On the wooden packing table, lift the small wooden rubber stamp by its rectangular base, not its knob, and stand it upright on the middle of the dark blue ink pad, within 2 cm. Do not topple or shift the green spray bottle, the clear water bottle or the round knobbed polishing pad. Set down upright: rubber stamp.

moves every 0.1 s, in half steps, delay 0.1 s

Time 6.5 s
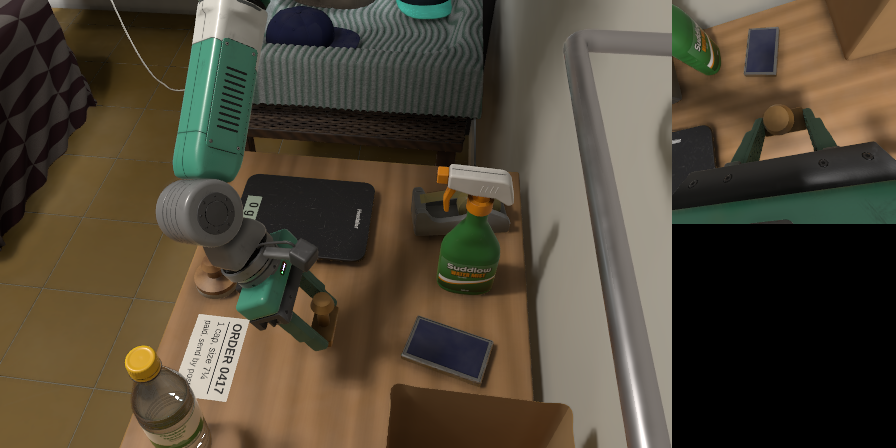C549 R493669355555583490483499401053e464564427

R623502498500512500500e501502490
R621512500500510500500
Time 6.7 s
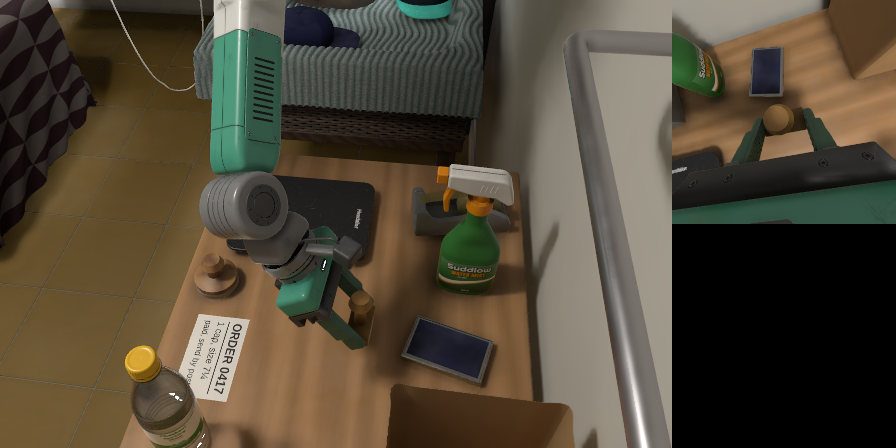C549 R505669355555583487479499402053e465563427

R617522499502510498500e494516454
R597540499502508498500e481538446
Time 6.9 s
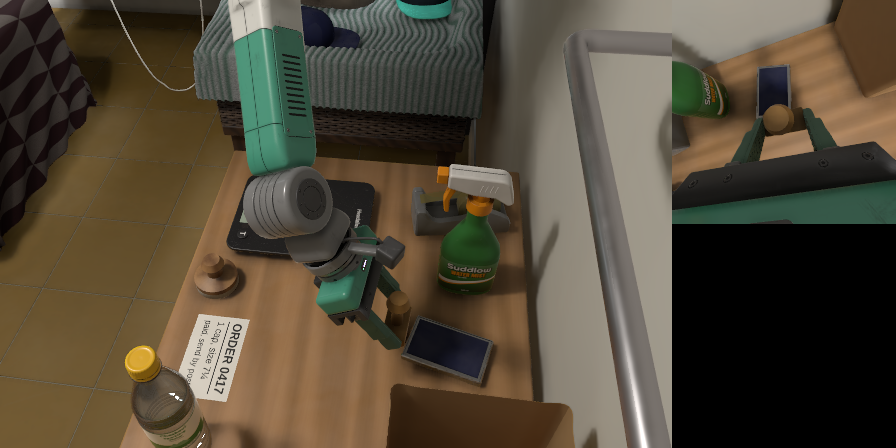C549 R517670355554583486476499403053e464563425

R571556501
R536556501
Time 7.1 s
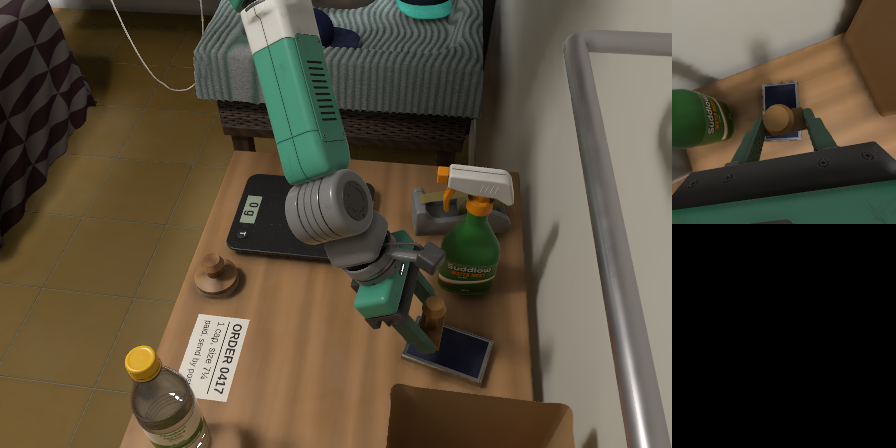C549 R527672355554583485473500404053e463566420

R514542500500502500500
R500524500
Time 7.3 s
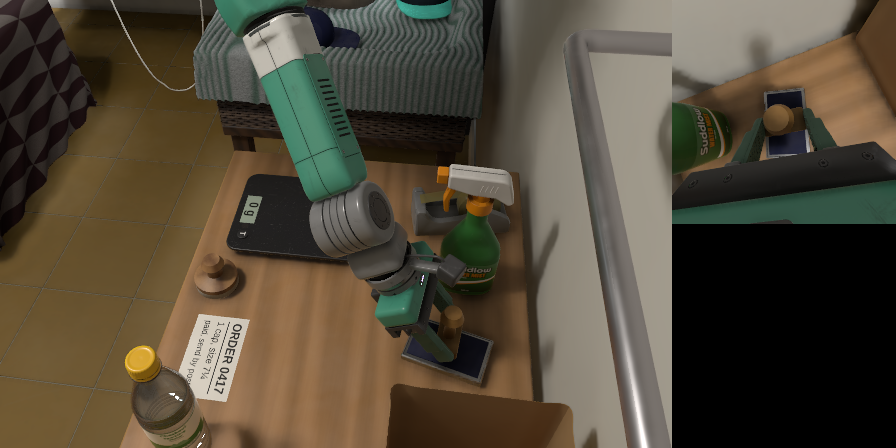C549 R532678355554582484472500404053e460571414

hold
R498504500
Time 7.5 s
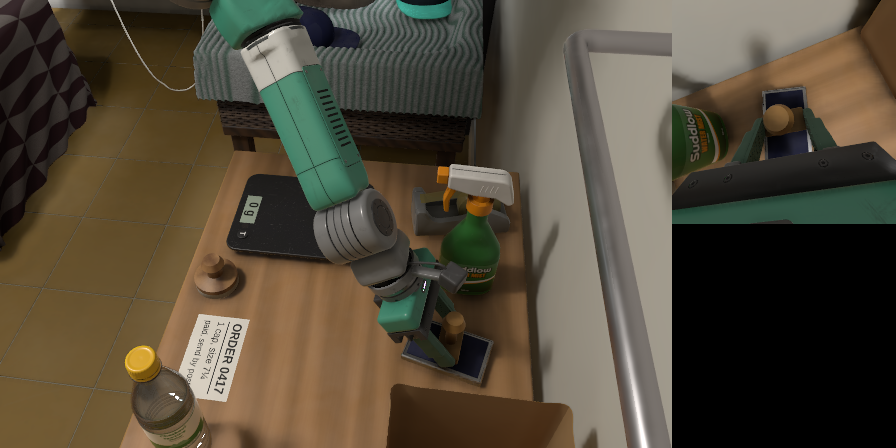C549 R532681355554583484471500404053e459572411

R498502500
hold
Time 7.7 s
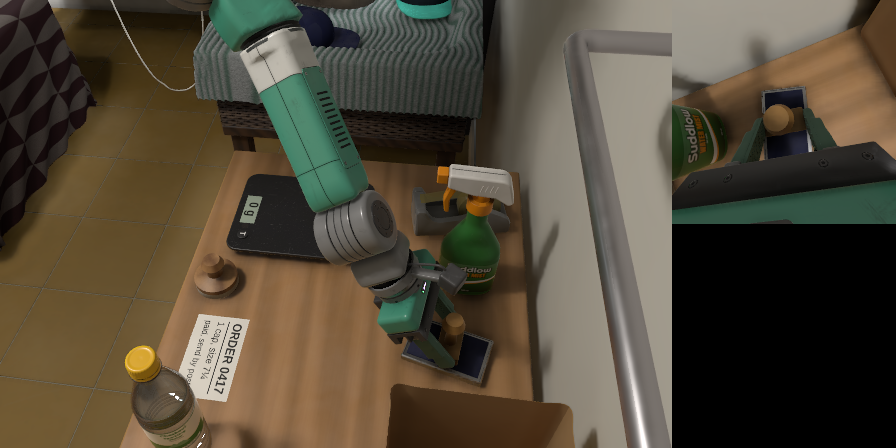C549 R532681355554583484471500404053e459573411

R498502500500500500528
hold
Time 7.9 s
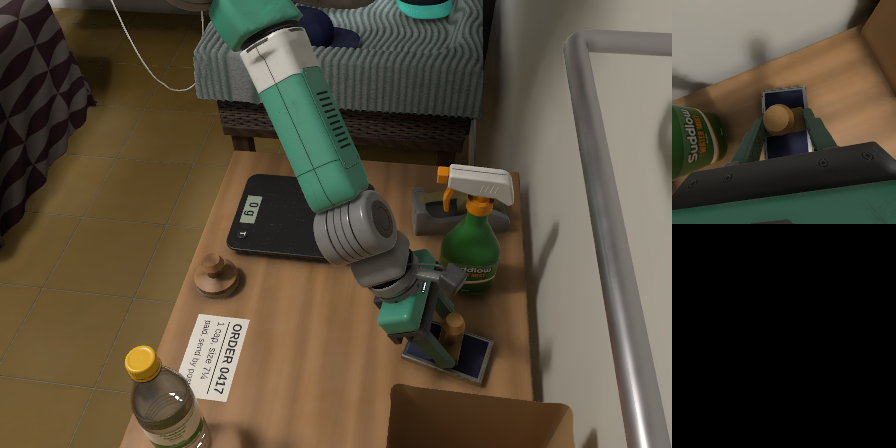C549 R532681355554582484471500404053e459573411

hold
hold
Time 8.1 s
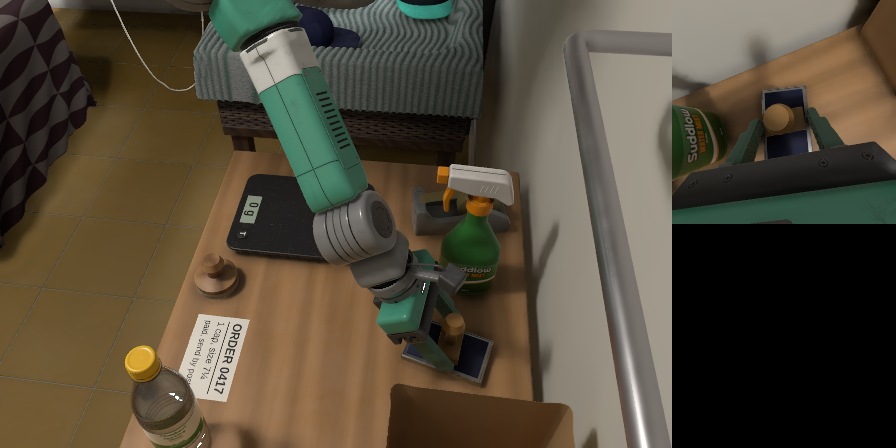C549 R532681355554582484471500404074e459573411

hold
hold
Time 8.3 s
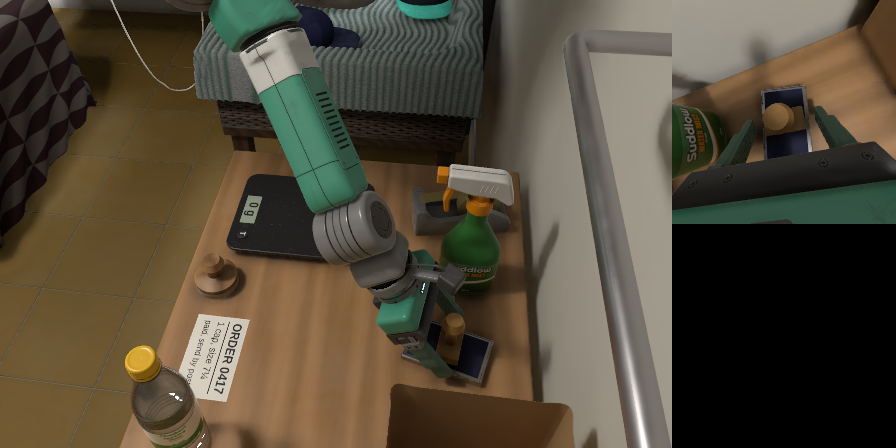C549 R532681355554582484471500404081e459573411

R498494500
R492484503
R483466506
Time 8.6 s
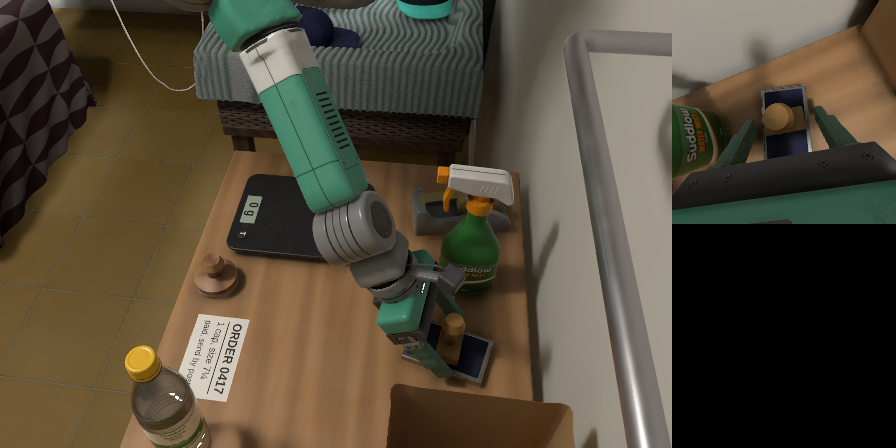C549 R532681355554582484471500404081e459573412

R469444510
R459426511
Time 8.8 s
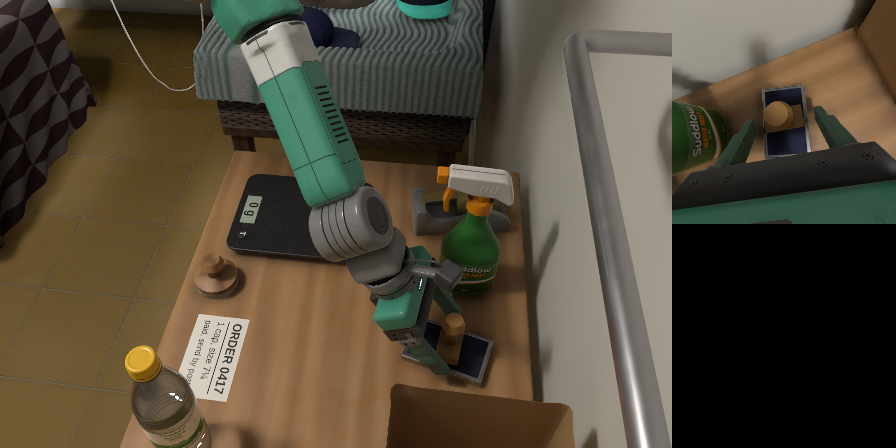C549 R530678355554582484471500404081e460571415

R451414514
R447412515
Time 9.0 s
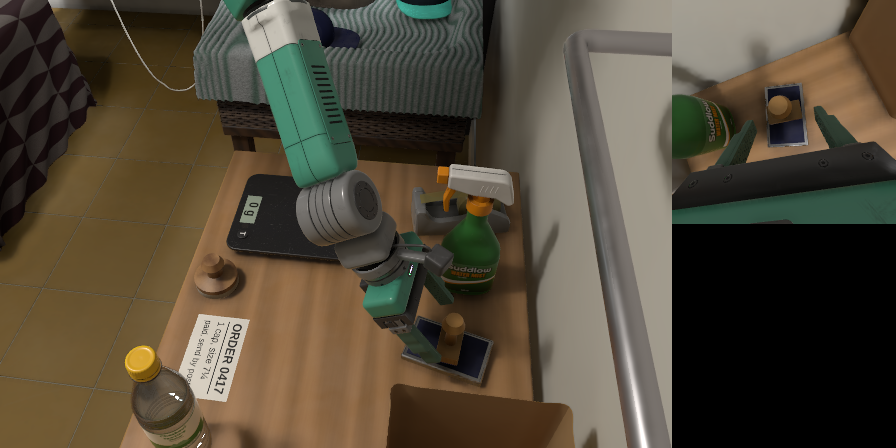C549 R527672356554582484471500404081e463566423

R449416515
R457432514
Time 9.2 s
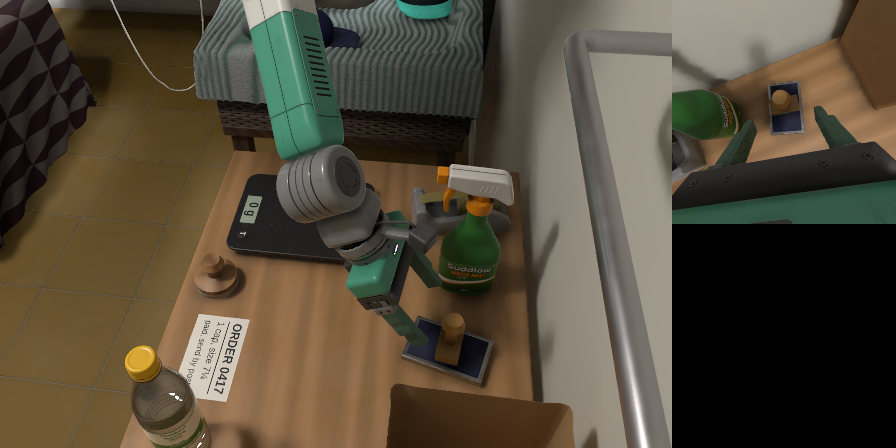C549 R522663358554582484472500404081e465561430

R469450508
R480470505
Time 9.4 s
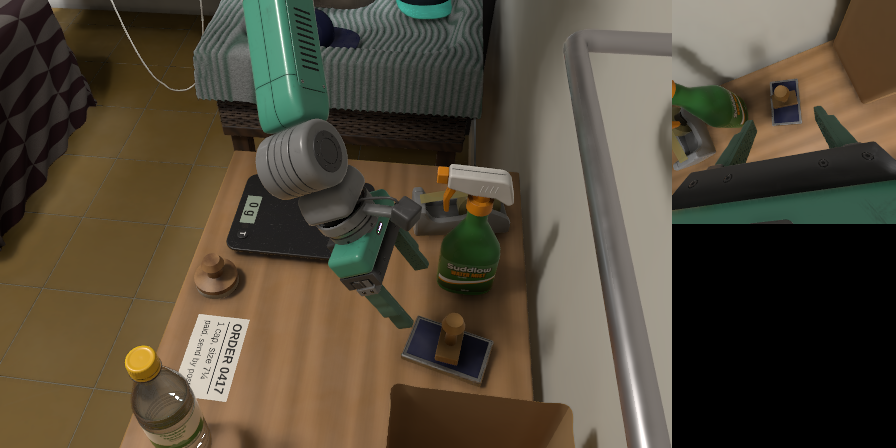C549 R518656359554582484471500404081e466557436

hold
hold
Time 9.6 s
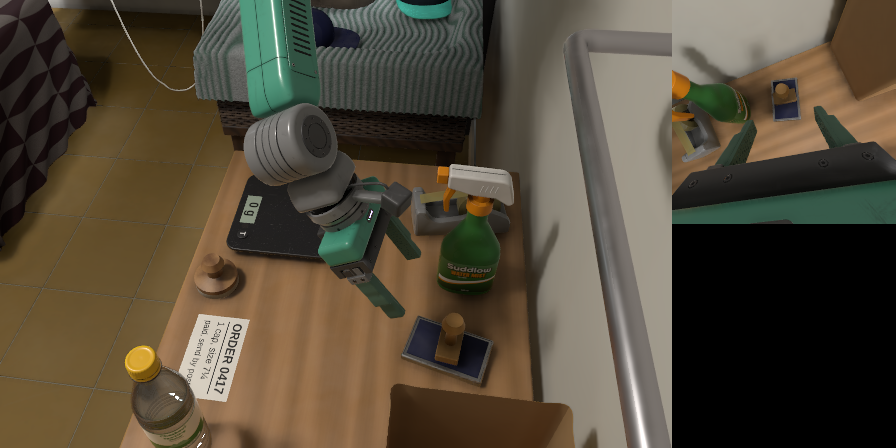C549 R515653359554582484471500404081e466555438

R500500500
hold
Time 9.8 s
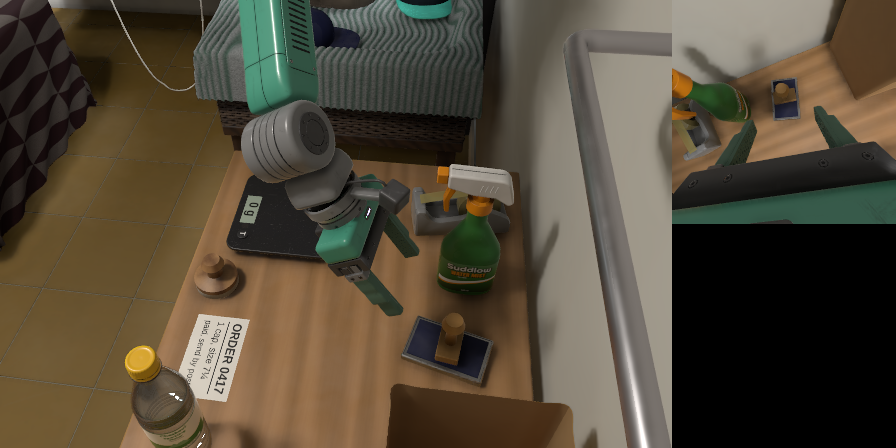C549 R515652360554582484471500404081e466554438

hold
hold
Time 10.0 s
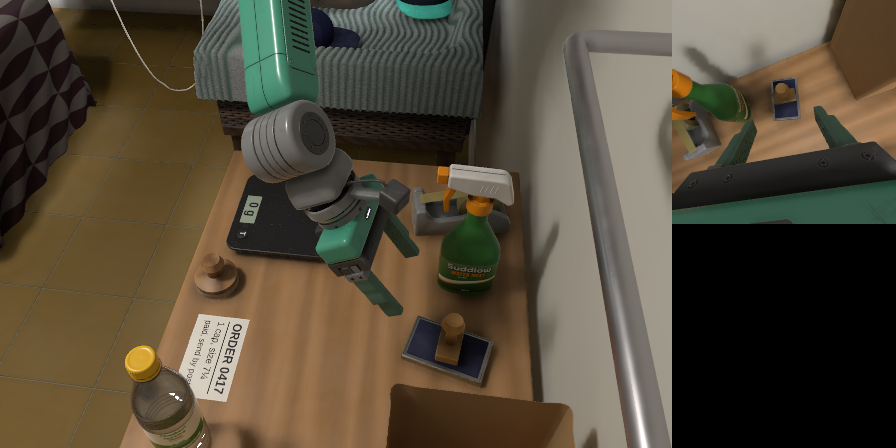C549 R515652360554582484471500404081e466554438

hold
hold
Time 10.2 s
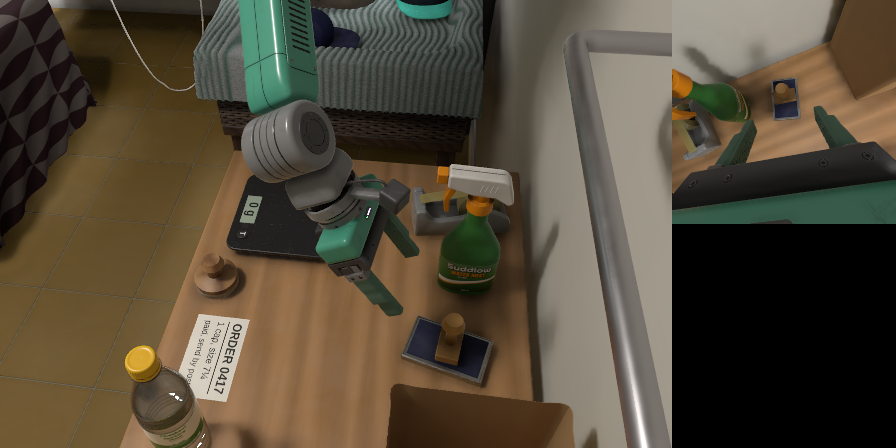C549 R515652360554582484471500404081e466554438

hold
hold
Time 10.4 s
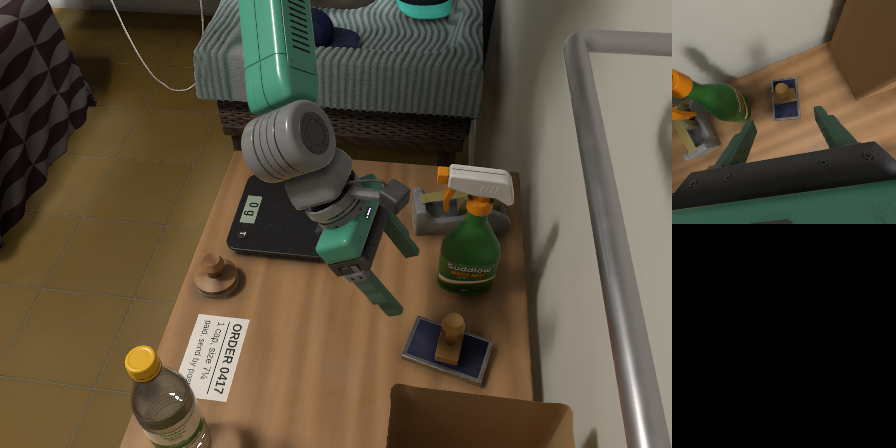C549 R515652360554582484471500404081e466554438

done
